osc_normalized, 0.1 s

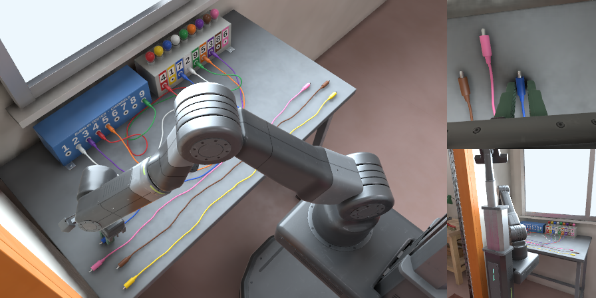R 460 444 814, 0 17 -99, 100 -2 0, 16. Base. Camera -32 518 1847, 38 -38 -84, -71 -71 0

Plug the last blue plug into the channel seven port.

[0.000, 0.000, 0.000, 0.000, 0.000, 0.000, 0.99, 0.000, 0.000, 0.000]
